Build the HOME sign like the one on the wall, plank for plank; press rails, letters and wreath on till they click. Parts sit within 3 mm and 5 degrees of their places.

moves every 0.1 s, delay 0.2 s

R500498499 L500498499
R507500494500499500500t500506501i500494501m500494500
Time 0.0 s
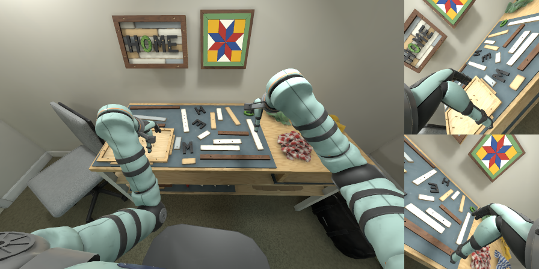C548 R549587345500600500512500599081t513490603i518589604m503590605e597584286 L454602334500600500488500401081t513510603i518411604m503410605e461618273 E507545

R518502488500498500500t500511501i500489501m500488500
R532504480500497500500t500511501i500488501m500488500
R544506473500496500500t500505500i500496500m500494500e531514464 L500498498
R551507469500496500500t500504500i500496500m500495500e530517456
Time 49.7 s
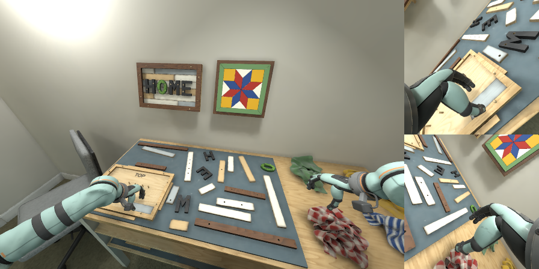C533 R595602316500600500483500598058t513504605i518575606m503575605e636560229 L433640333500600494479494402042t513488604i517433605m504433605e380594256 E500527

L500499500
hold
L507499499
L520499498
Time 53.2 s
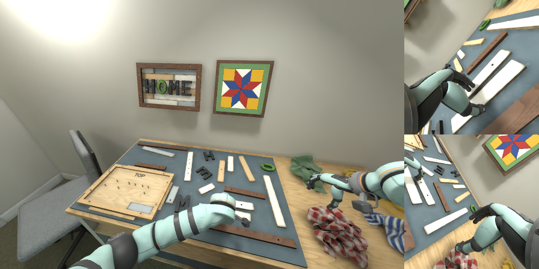C533 R595602316500600500483500598058t513504605i518575606m503575605e636560229 L524646329501600502479502402042t513488604i517433605m503433605e448613281 E500527

L499505499
L499502497
L498500495
L498499492
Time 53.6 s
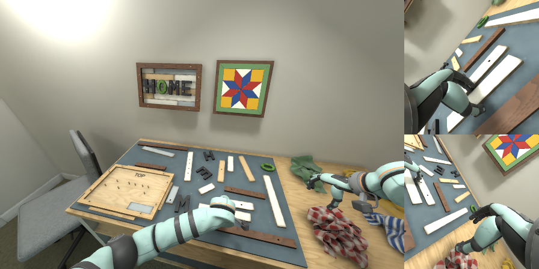C533 R595602316500600500483500598058t513504605i518575606m503575605e636560229 L523649329500600502479502402042t513488604i517433605m503433605e448613280 E500527

L497498490
L498496493
L499492498
L500488504
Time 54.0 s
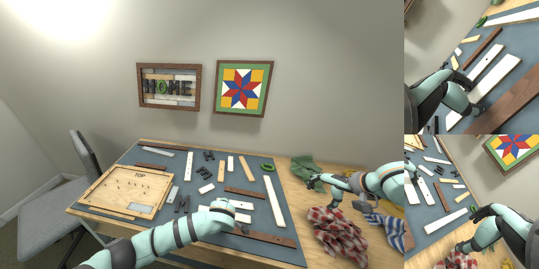C533 R595602316500600500483500598058t513504605i518575606m503575605e636560229 L523650326500600502479502402042t513488604i517433605m503433605e447615279 E500527

L501485507
L501489505
hold
hold
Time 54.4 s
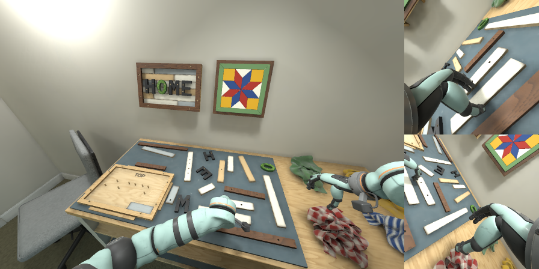C533 R595602316500600500483500598058t513504605i518575606m503575605e636560229 L523645327500600502479502402042t513488604i517433605m503433605e448614280 E500527

hold
L498502498e498498502
L498505498501499499500
L499505499
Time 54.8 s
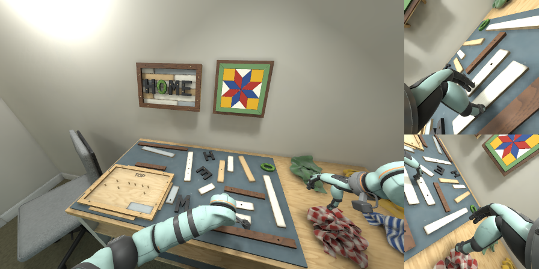C533 R595602316500600500483500598058t513504605i518575606m503575605e636560229 L523645328500600502479502402042t513488604i517433605m503433605e448614280 E500527

L499506499
L499507498
L499507499
L499505499
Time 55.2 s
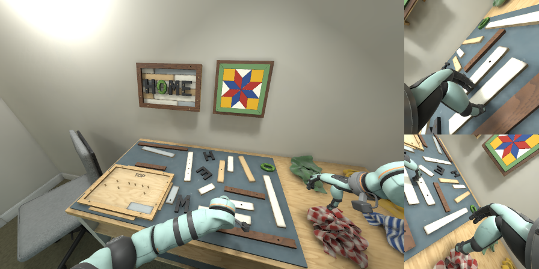C533 R595602316500600500483500598058t513504605i518575606m503575605e636560229 L523648327500600502480502402042t513488604i517433605m503433605e447614280 E500527

L499503499
L499501499
hold
hold
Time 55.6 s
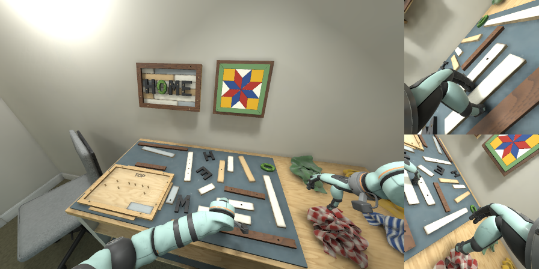C533 R595602316500600500483500598058t513504605i518575606m503575605e636560229 L523651327500600502480502402042t513488604i517433605m503433605e447615279 E500527

L500499499t500497500i500503500m500503500
Lt500495500i500505500m500505500
L499499499i500505500
Lt500496500i500505500m500505500
Lt500496500i500506500m500505500
Lt500496500i500506500m500505500
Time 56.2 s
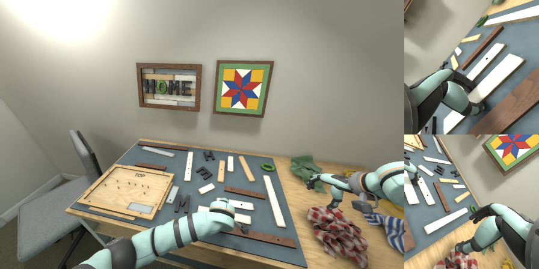C533 R595602316500600500483500598058t513504605i518575606m503575605e636560229 L523651327501600502480502402035t513485604i517437606m503437605e447615279 E500527

Lt500498500i500502500m501500500
Lt500492498i500504498m500501499
Lt501486497i500507498m500503499
Lt501485497i500508498m500504499
Li500509498m500505499
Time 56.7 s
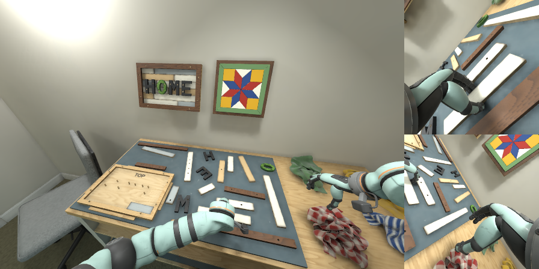C533 R595602316500600500483500598058t513504605i518575606m503575605e636560229 L523651327501600502480502402031t513484604i517441605m503440605e447615279 E500527

hold
hold
Lt502486497
hold
hold
Lt501486497
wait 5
L499489499
L499479499
L499477500
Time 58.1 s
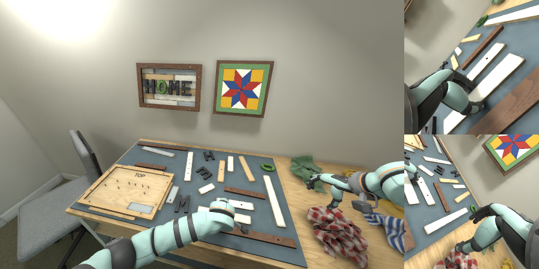C533 R595602316500600500483500598058t513504605i518575606m503575605e636560229 L523651327500600502480502402030t513483604i518441605m503440605e447615279 E500527

L499480499e502495505
L499488499e501496504
hold
hold
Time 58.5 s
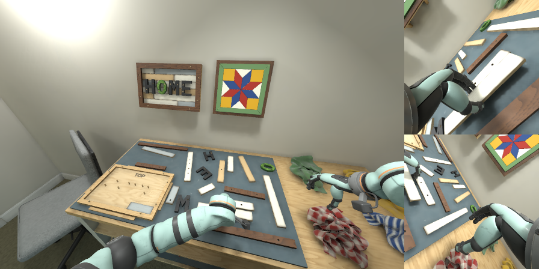C533 R595602316500600500483500598058t513504605i518575606m503575605e636560229 L523643327501600502480503402030t513483604i518441605m503440605e448614280 E500527

L491492500
L481486501499500501500
L471489503
L463495504498500501500
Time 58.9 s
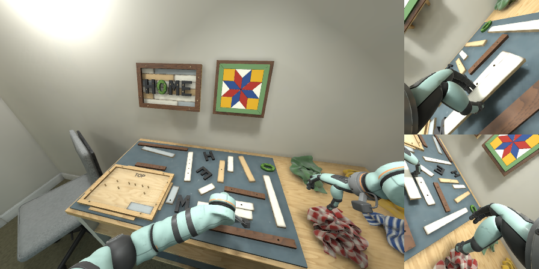C533 R595602316500600500483500598058t513504605i518575606m503575605e636560229 L522641327501600503480503402030t513483604i518441605m503440605e446613281 E500527

L455498505497500501500e465500498
L448499506497500502500e459498497
L444498507497500502500e457496494
L442498507497500502500e456494492
